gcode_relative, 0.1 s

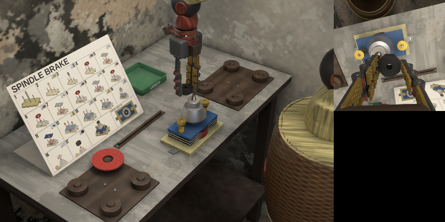R 473 -96 200, 0 0 -100, 56 83 0, 44. Base. Camera 223 1225 1072, 19 -79 -58, -97 -22 -1

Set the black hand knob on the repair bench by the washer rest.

G91 G1 X13.0 Y10.4 Z-7.9 A-0.1 B0.1 C-7.9 S33.8
